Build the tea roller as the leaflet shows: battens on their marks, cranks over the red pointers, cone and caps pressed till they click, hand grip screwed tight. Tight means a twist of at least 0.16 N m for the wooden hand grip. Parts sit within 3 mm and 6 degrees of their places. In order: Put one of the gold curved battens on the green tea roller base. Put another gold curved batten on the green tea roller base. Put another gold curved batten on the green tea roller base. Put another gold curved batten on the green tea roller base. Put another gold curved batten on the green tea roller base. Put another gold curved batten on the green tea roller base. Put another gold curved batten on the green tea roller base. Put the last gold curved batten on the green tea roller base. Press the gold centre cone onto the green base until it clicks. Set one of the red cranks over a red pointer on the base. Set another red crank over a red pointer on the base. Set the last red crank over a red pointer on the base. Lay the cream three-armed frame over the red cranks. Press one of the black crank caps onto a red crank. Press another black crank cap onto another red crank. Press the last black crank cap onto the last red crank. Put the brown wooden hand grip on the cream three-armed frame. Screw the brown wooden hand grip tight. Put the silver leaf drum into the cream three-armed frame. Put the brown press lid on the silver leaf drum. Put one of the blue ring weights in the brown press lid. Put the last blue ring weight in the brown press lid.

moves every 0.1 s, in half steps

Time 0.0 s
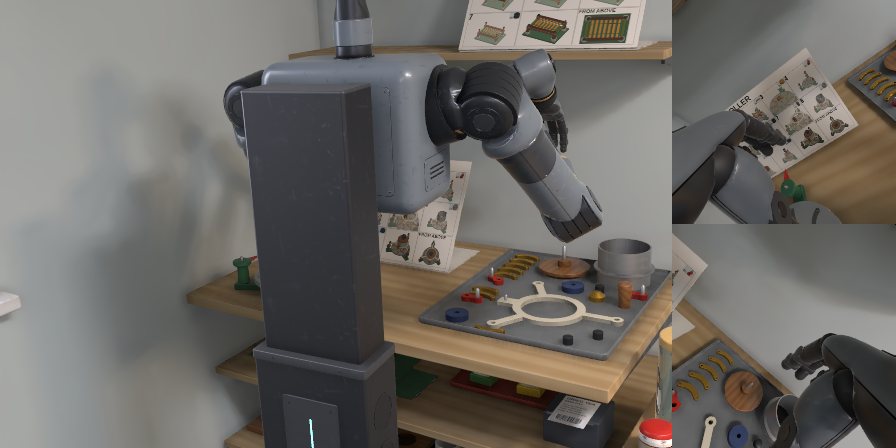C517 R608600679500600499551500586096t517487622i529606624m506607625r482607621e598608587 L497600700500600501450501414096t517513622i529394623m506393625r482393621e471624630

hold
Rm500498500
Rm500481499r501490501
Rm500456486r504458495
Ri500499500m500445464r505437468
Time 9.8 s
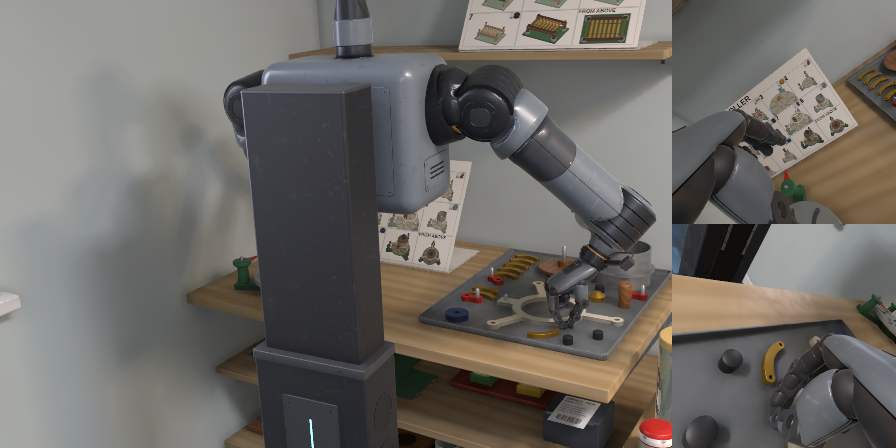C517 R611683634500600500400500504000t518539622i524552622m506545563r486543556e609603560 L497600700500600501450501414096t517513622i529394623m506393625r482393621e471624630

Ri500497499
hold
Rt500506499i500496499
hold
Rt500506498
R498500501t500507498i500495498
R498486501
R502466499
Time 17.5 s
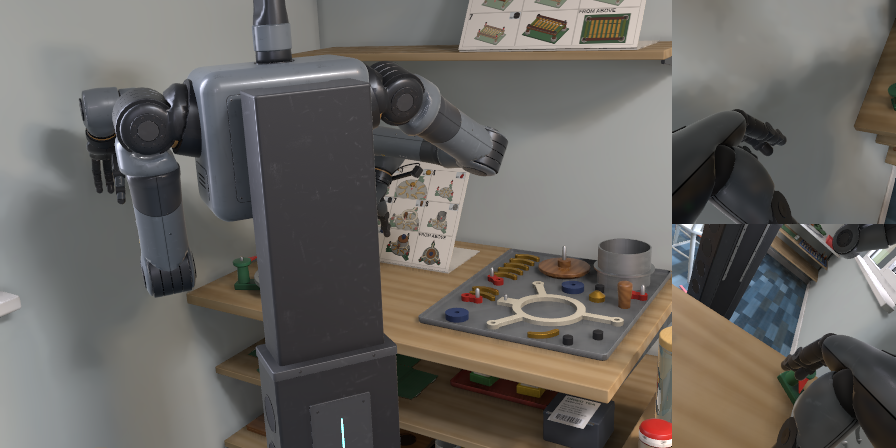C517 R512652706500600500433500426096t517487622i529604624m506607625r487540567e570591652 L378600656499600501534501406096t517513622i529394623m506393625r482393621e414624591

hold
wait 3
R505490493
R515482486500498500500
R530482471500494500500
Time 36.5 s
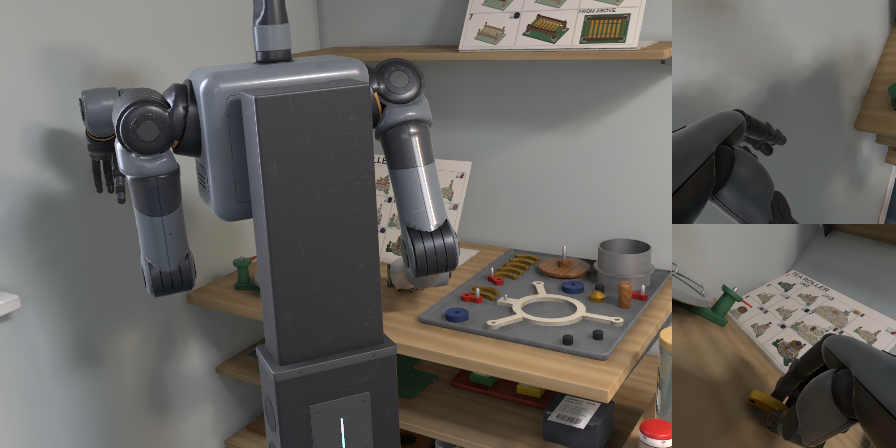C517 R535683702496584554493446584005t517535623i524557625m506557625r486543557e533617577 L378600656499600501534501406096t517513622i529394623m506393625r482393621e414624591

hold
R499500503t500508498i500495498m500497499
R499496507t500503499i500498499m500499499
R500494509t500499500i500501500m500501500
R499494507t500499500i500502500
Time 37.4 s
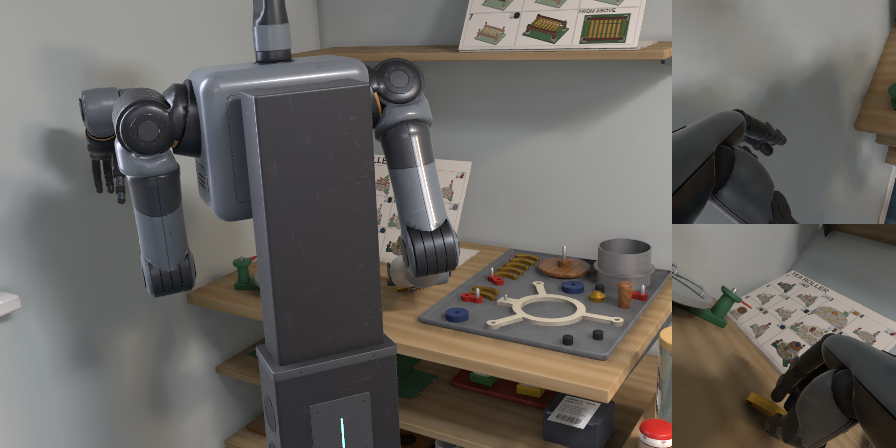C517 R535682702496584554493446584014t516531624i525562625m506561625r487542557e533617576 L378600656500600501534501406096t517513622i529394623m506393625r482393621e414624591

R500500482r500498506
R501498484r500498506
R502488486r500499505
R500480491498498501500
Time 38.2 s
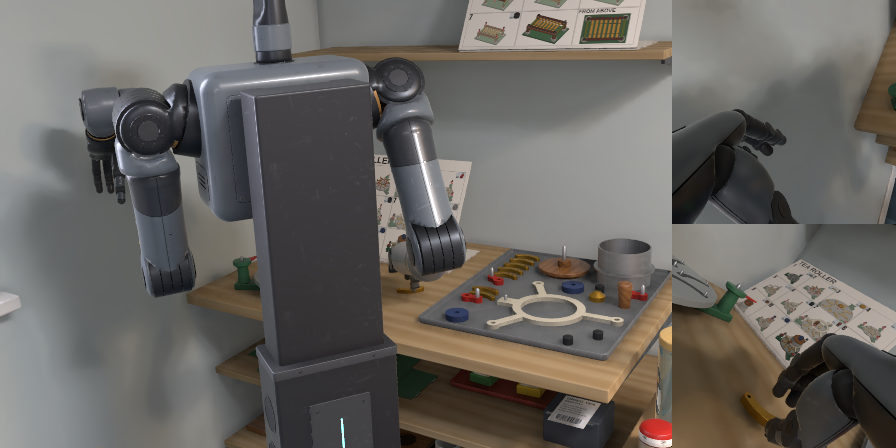C517 R536679699496591541492459591022t516528624i525566625m506566625r487540566e536615574 L378600656499600501534501406096t517513622i529394623m506393625r482393621e414624591

R504496512467500497500
R504496512467498497500e548504536
R505498509465498498500e565500543
R507498510467500497500e555500546
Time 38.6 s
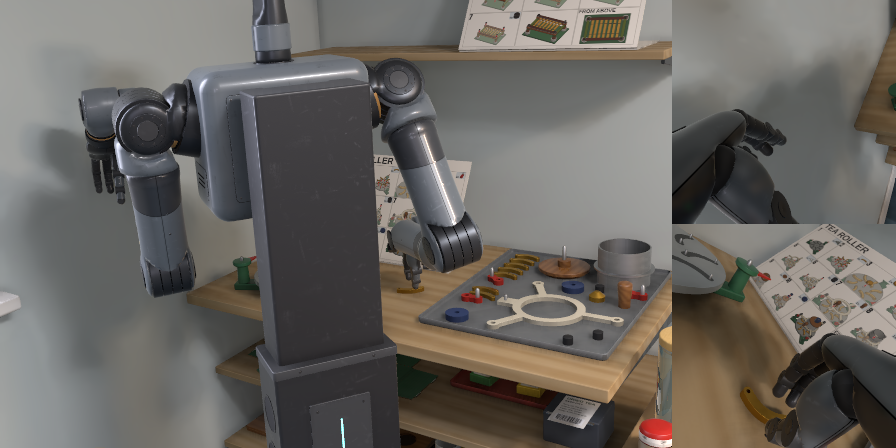C517 R537679700498599516491484598022t516528624i525566625m506566625r487540566e545616582 L378600656500600501534501406096t517513622i529394623m506393625r482393621e414624591

R506498508471500497500
R504498507479500498500
R500498504488500499500
hold
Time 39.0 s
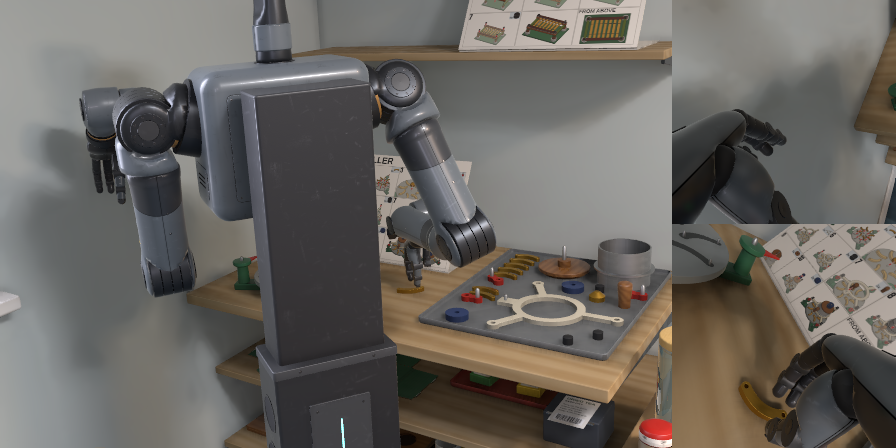C517 R538678701500600500492500600022t516528624i525566625m506566625r487540566e551617589 L378600656499600501534501406096t517513622i529394623m506393625r482393621e414624591

hold
hold
R496504502500504500500
R489510505500508500500
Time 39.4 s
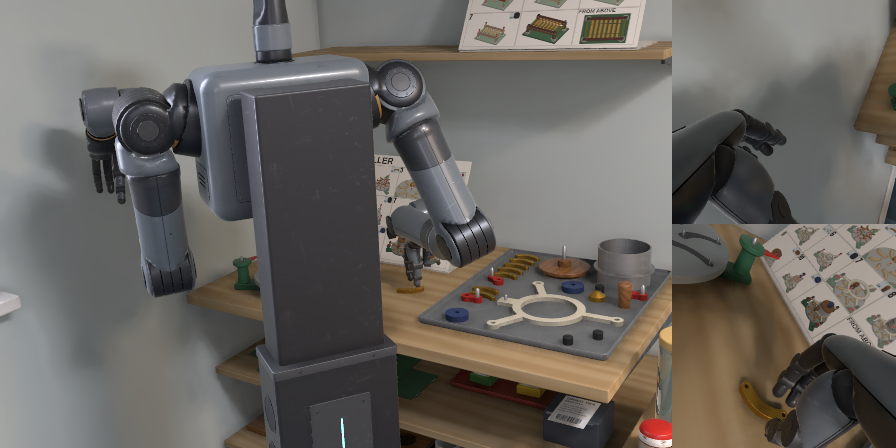C517 R538679701500600500493500600022t516528624i525566625m506566625r487540566e550617589 L378600656499600501534501406096t517513622i529394623m506393625r482393621e414624591

R486514507500508500500
R486518507500508500500
R490520503500506500500
R496520502
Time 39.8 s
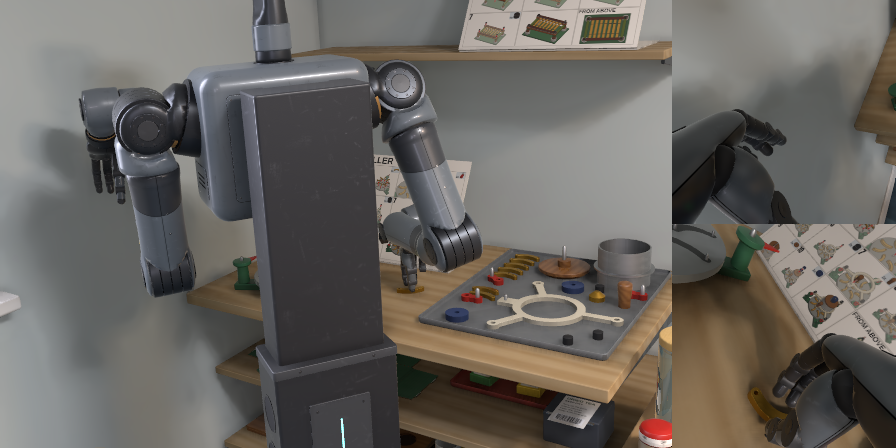C517 R535682702500600500498500600022t516528624i525566625m506566625r487540566e545619591 L378600656500600501534501406096t517513622i529394623m506393625r482393621e414624591

R500518500
R500514500
hold
R502510499
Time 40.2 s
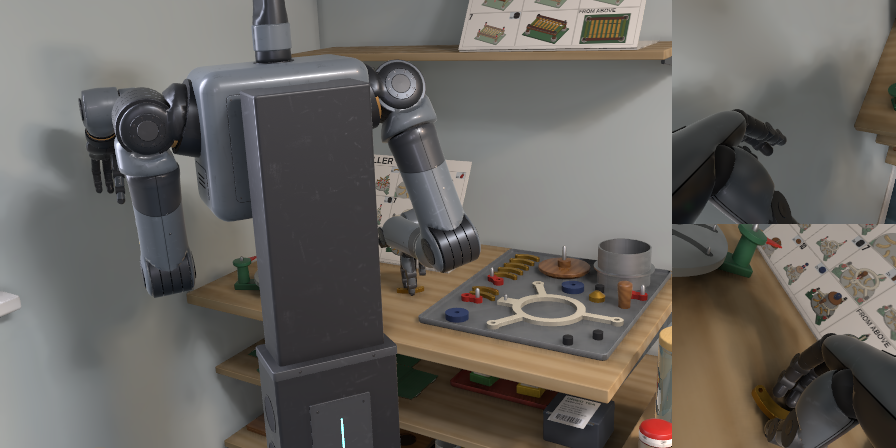C517 R535684703500600500498500600022t516528623i525566625m506566625r487540566e544620591 L378600656500600501534501406096t517513622i529394623m506393625r482393621e414624591

hold
R502510499t501500500
hold
R501506497t501500500
R501504497t501502500i500497500m500497500
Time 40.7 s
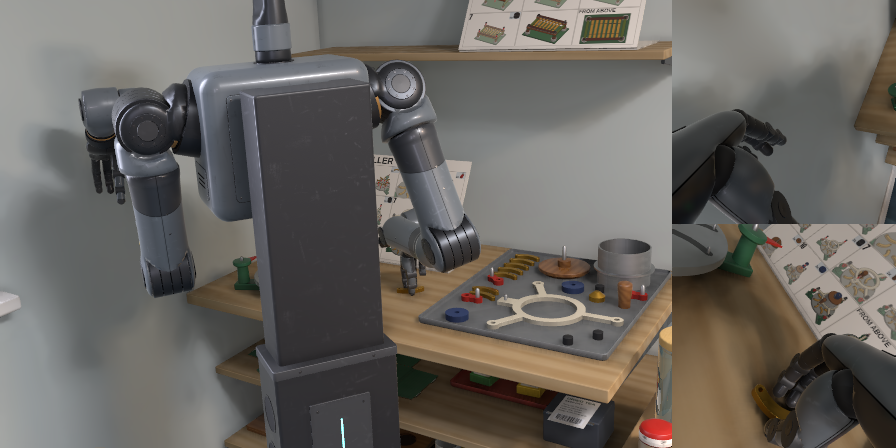C517 R535684703500600500498500600022t517528623i525566625m506566625r487540566e544620591 L378600656500600501534501406096t517513622i529394623m506393625r482393621e414624591

Rt500504500i499494500m500495500
Rm500495500
Rt500505500i499494500m500494500
Rt500505500i499494500m500494500
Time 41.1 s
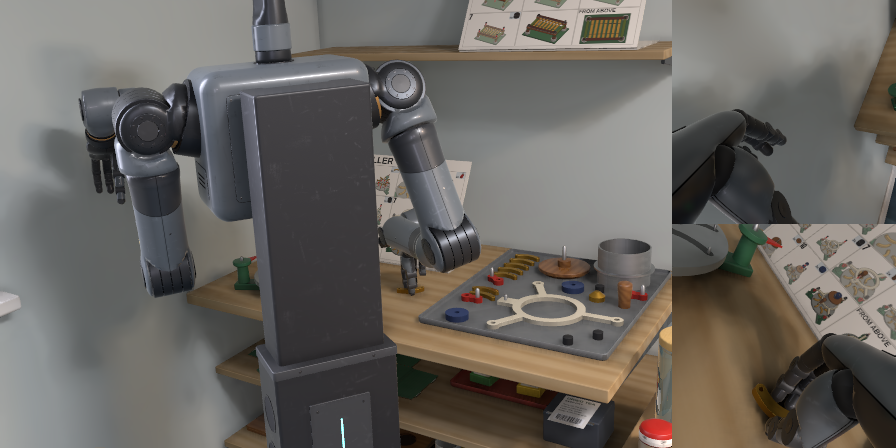C517 R535684702500600500498500600014t516530624i525560625m506561625r487540566e544620591 L378600656500600501534501406096t517513622i529394623m506393625r482393621e414624591

Rt500505500i499494500m500494500
Rt500502500i500495500m500499500
Rt501507498i500497498m500498498
R502504499t501512497i500496498m500496498r500500498
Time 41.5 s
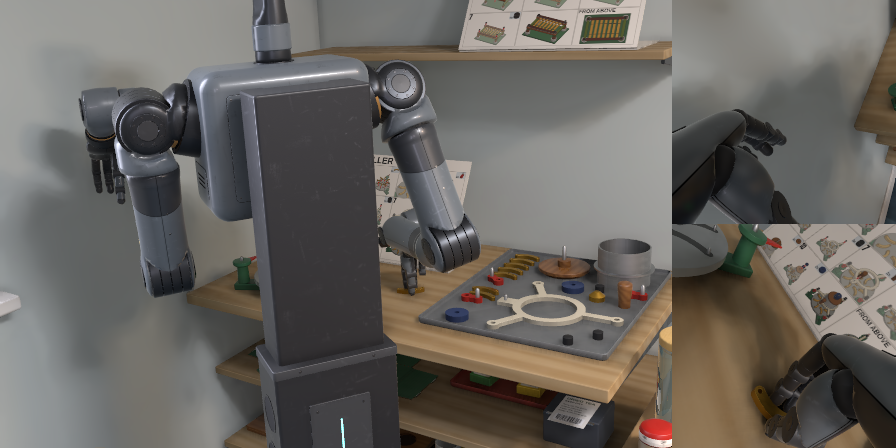C517 R535684702500600500498500600011t516530624i524556626m506558625r487540566e544620591 L378600656500600501534501406096t517513622i529394623m506393625r482393621e414624591

R502500499t502515495i500495497m500495497r500500497
R500492500
R500484500i499493497m500493497r500500497
R500480500i499492498r500500497
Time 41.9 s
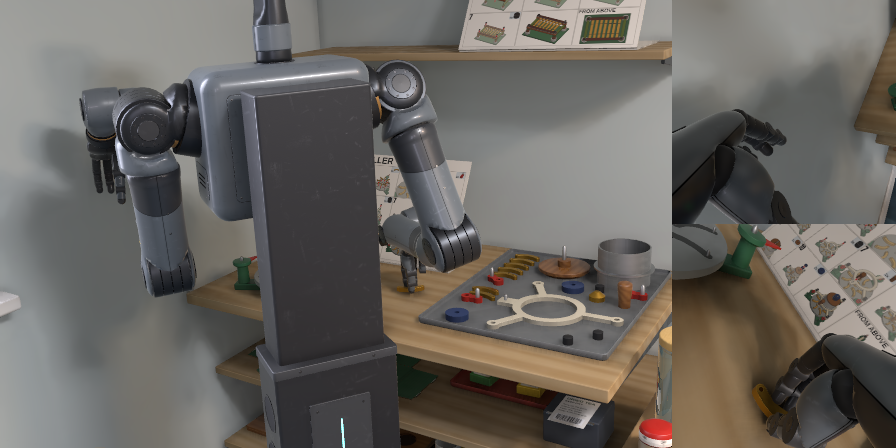C517 R535683702500600500498500600009t517532623i524557625m506558625r487540563e544620590 L378600656499600501534501406096t517513622i529394623m506393625r482393621e414624591

R500484500t501512497
Rt501513497r500500497
hold
hold
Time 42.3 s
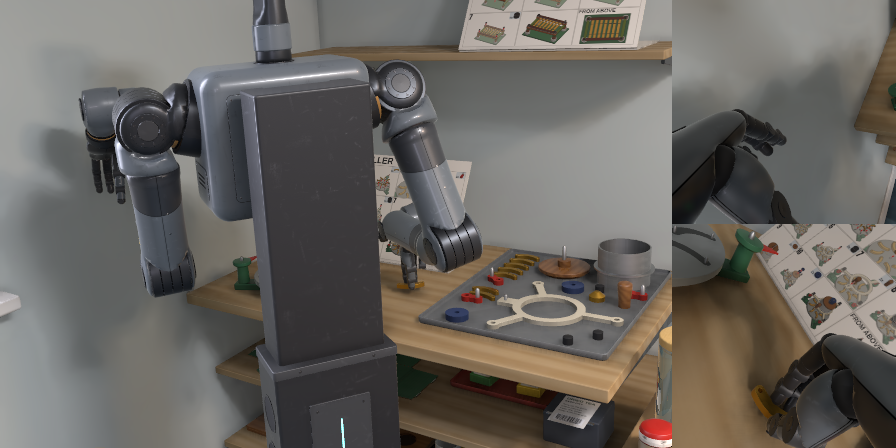C517 R535681702500600500498500600009t516532624i524556625m506557625r487540560e545619590 L378600656499600501534501406096t517513622i529394623m506393625r482393621e414624591

R493486504r500501498
R483472506
R464466514500496500500
R446464521500492500500r500501499
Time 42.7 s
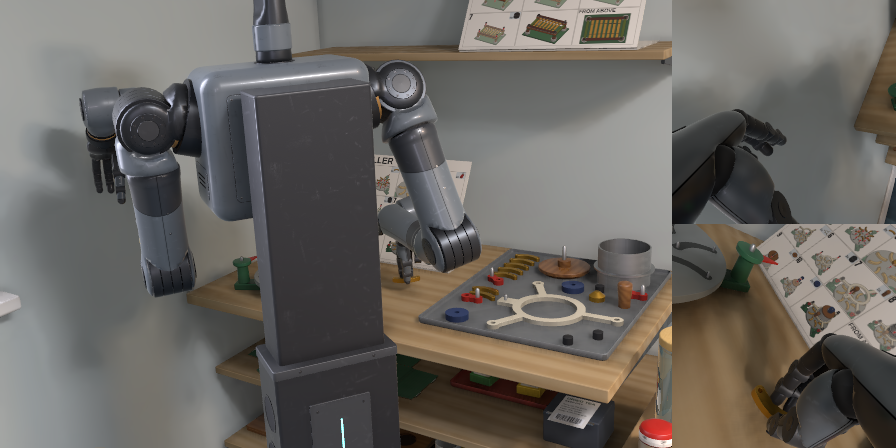C517 R531676704500600500497500600009t516532624i524557625m506557625r487541558e544620591 L378600656499600501534501406096t517513622i529394623m506393625r482393621e414624591

R425464529500488500500
R412468534500484500500
R405470533500482500500r500501499e497510555
R403476530500482500500e506506560
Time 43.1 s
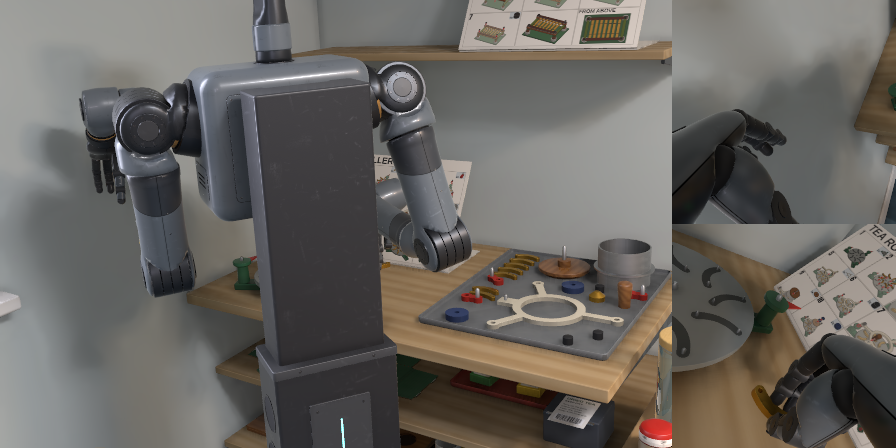C517 R512669711500600500486500599009t516532624i524557625m506557625r487542557e542623601 L378600656499600501534501406096t517513622i529394623m506393625r482393621e414624591

R401480526500484500500e492508558
R400482524500484500500
R397484523500482500500
R396488520500482500500
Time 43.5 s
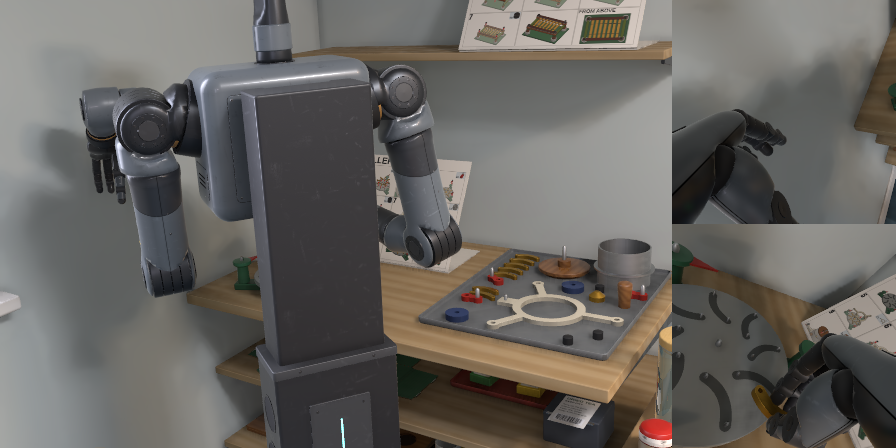C517 R490665717501600500473500596009t516532624i524557625m506557625r486543556e537624614 L378600656499600501534501406096t517513622i529394623m506393625r482393621e414624591

R395490515501484502500e473500557
R396494513499484503500e482496561
R397498510498482501500e470496556
R398502507500484500500e467492555
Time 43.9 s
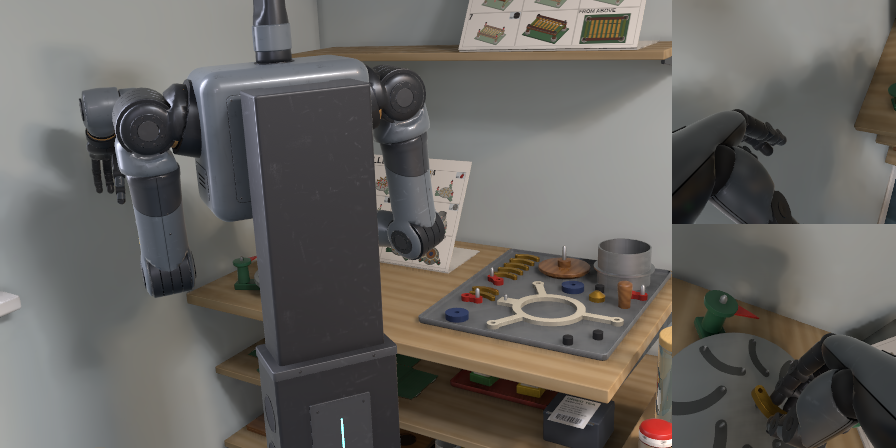C517 R467664720500600499461501592009t516532624i524556625m506557625r486543556e530624626 L378600656499600501534501406096t517513622i529394623m506393625r482393621e414624591

R408508504501486502500e477488552
R425516503501488502500e474492538
R448522500501492502500e477496521
R470522498e492496515
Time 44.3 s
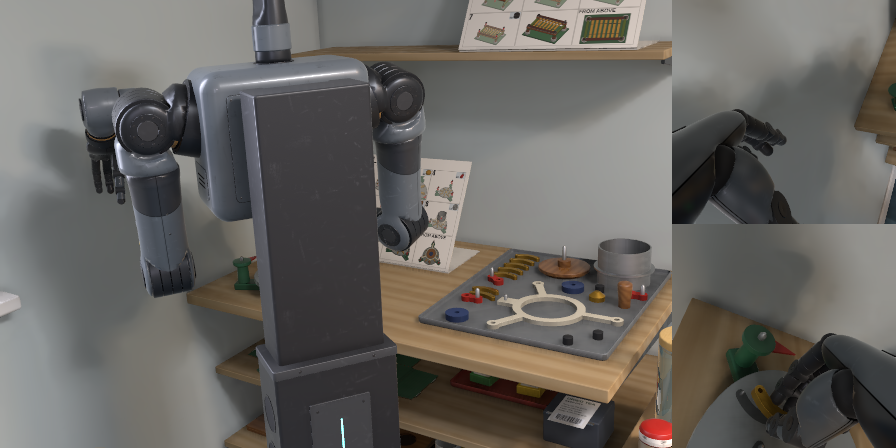C517 R450667721501600500453501588009t516532624i524556625m506557625r486543556e525622635 L378600656499600501534501406096t517513622i529394623m506393625r482393621e414624591

R488514499e501496511
hold
hold
Rm500495498
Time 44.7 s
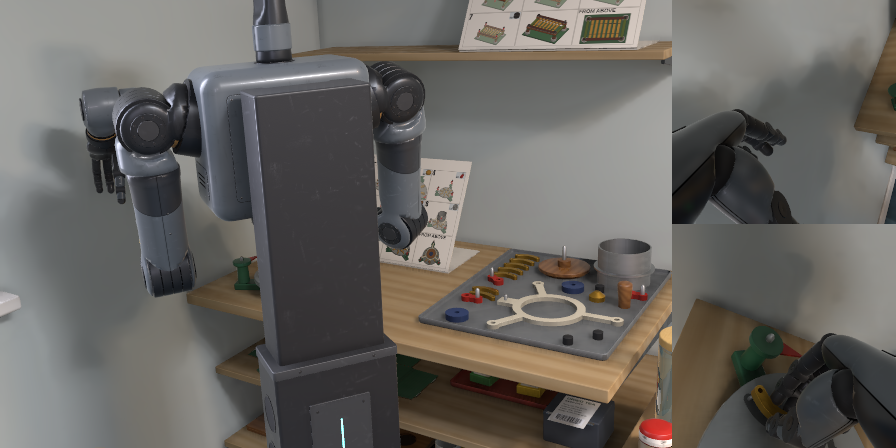C517 R449669721500600500453500588009t516532624i524556625m506557625r486543556e525622636 L378600656499600501534501406096t517513622i529394623m506393625r482393621e414624591

R500500500500498500500
R498502501500492500500
R497504499500486500500
R500506500500488500500
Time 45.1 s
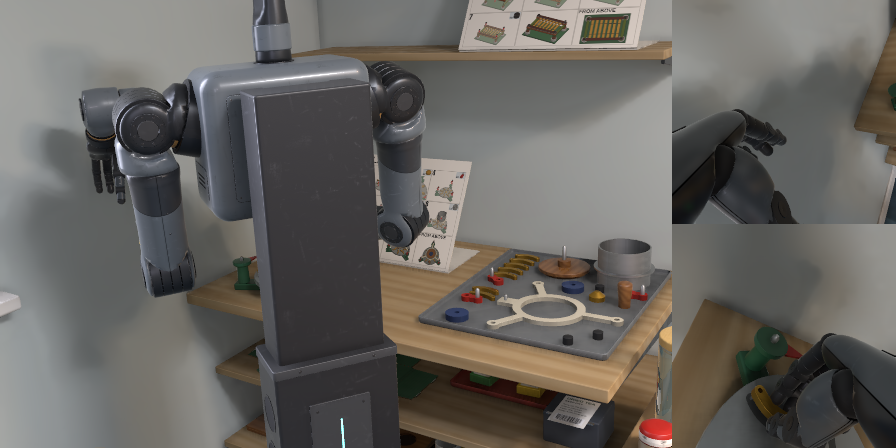C517 R448670721500600500447500585009t516532624i524557625m506557625r486543556e526621637 L378600656500600501534501406096t517513622i529394623m506393625r482393621e414624591

R500508500
R501508497
R500504496
R499502498
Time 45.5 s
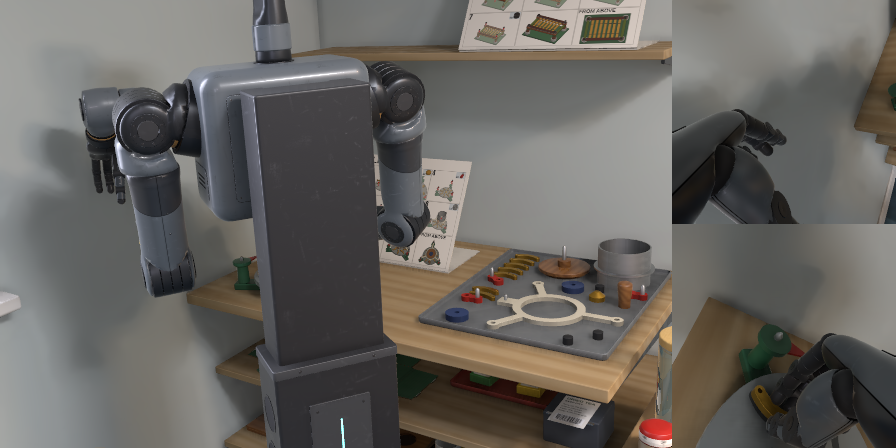C517 R448671720500600500446500584009t516532624i524557625m506557625r486543556e526621637 L378600656500600501534501406096t517513622i529394623m506393625r482393621e414624591

R497502499
R497502504
R500502504
R504502503
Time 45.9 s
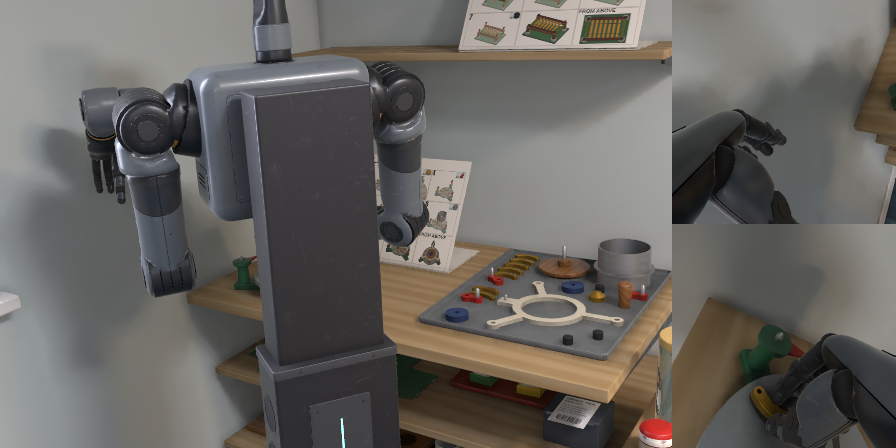C517 R448671721500600500446500584009t516532624i524556625m506557625r486543556e526621638 L378600656499600501534501406096t517513622i529394623m506393625r482393621e414624591

R504504500
R502506499
R502508499
R500512500
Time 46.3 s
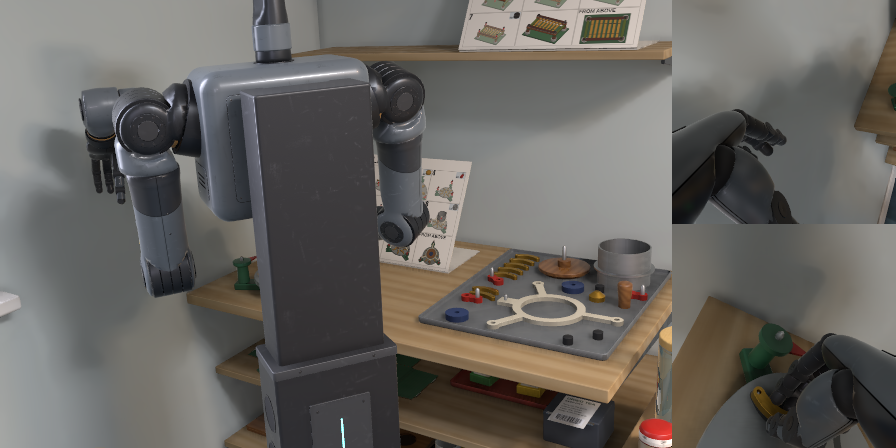C517 R448672721500600500446500584009t516532624i524556625m506557625r486543556e526621637 L378600656499600501534501406096t517513622i529394623m506393625r482393621e414624591

R500516500
hold
hold
hold
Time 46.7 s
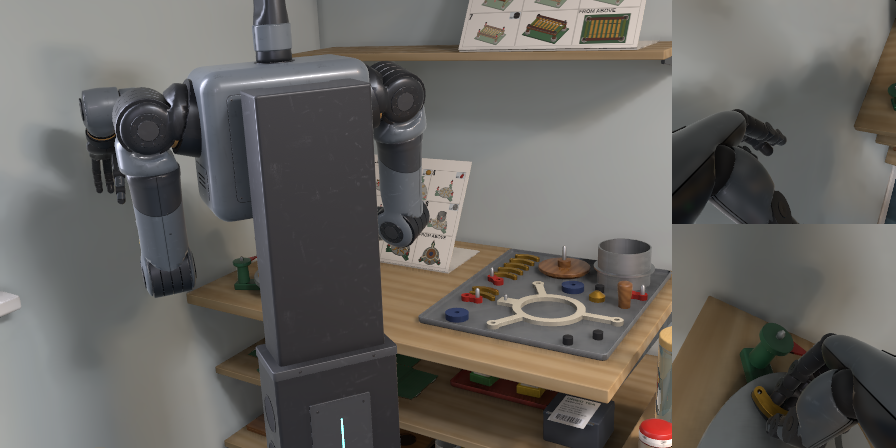C517 R448672721500600501446499584009t516531624i524556625m506557624r486543556e526621637 L378600656499600501534501406096t517513622i529394623m506393625r482393621e414624591

R504504495
R505498493
R500498496
R496496500
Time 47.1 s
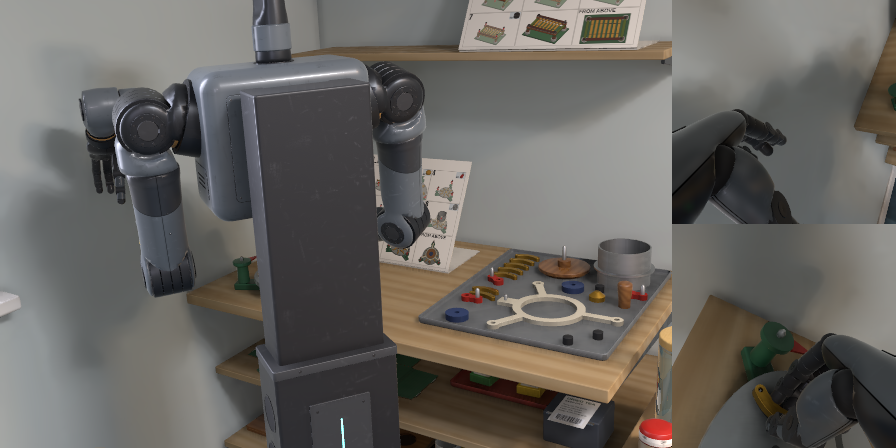C517 R448672720500600500446500584009t517532624i524557625m506557625r486543556e526622637 L378600656500600501534501406096t517513622i529394623m506393625r482393621e414624591

R495498503
R498498505500500500500
R502500504
R507500501
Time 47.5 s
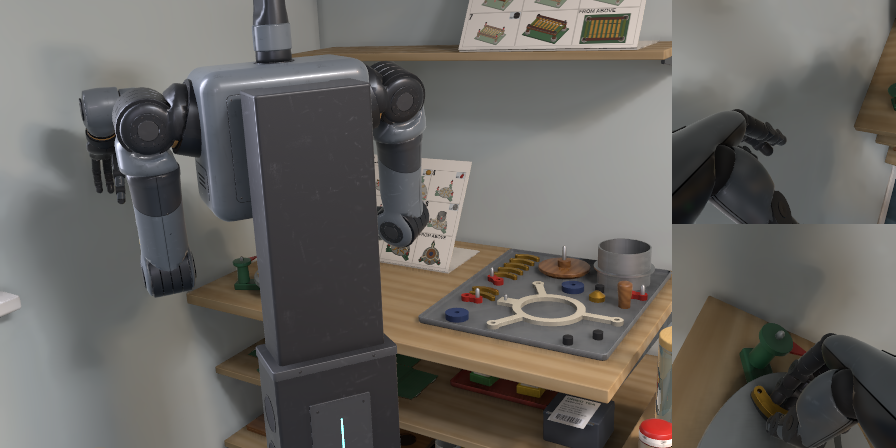C517 R448672721500600500446500584009t516532624i524557625m506558625r486543556e526621637 L378600656500600501534501406096t517513622i529394623m506393625r482393621e414624591

R506500495
R504502494
R501504497
R498508501
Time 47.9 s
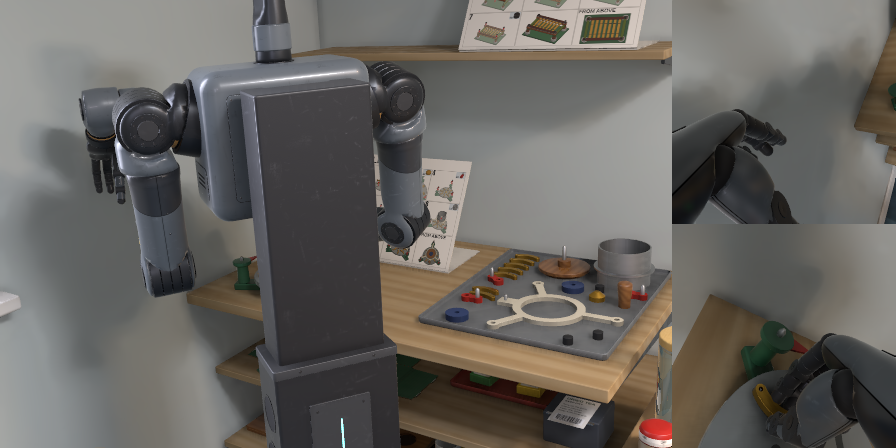C517 R449672720500600500447500585009t517532624i524557625m506558625r486543556e526621637 L378600656499600501534501406096t517513622i529394623m506393625r482393621e414624591

hold
hold
hold
R500504500t501507499i500496499m500497499
Rt500501500i500501500m500500501
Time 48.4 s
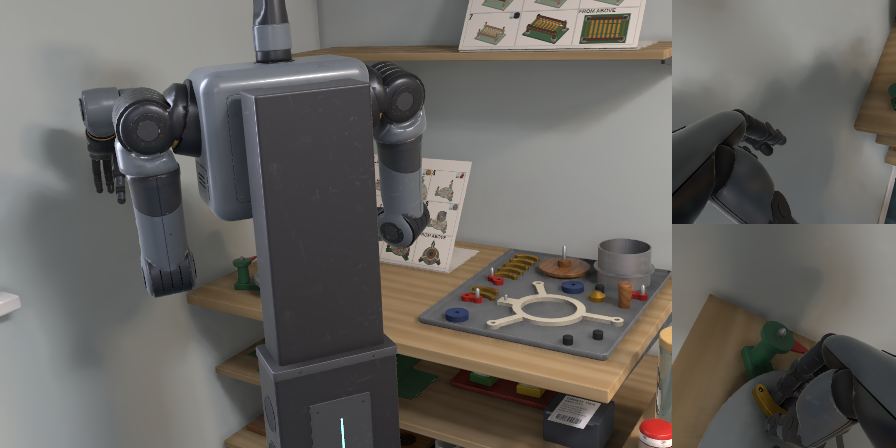C517 R448672720500600500447500585009t517532624i524557626m506558625r486543556e526621637 L378600656499600501534501406096t517513622i529394623m506393625r482393621e414624591

Rt500499500m500501500
Rt500498500i500502500m500502500
Rt500498500i500502500m500503500
Rt500497500i500503500m500503500
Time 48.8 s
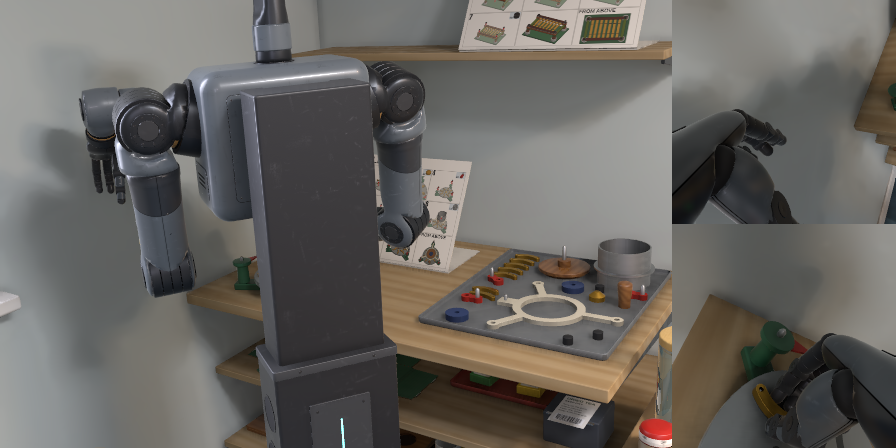C517 R448672720500600500446500584013t516530624i525560626m506560625r486543556e526621637 L378600656499600501534501406096t517513622i529394623m506393625r482393621e414624591

Rt500493499i501510499m500508499r500499504
Rm500509499r500498506
Rt501493499i501508498m500506499r500497507
Ri500502499m500501500r500499505
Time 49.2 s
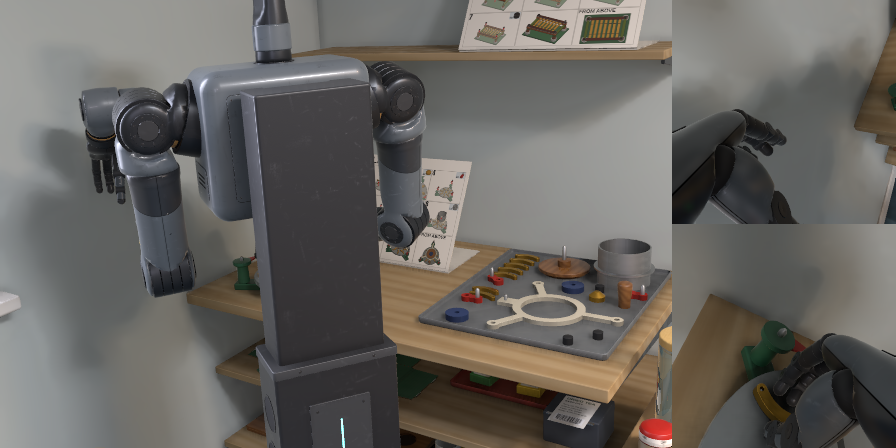C517 R448673720500600500446500584027t517525623i526569624m506568624r487540563e526621637 L378600656500600501534501406096t517513622i529394623m506393625r482393621e414624591

R502494499t500502500i500499500r500500505
R504480498t500508499i500496500m500497499r500501502
R519470497500502500500t501513498i499494499m500495498r500501498
R545468491500508500500t501512498i500494499m500495498r500500497
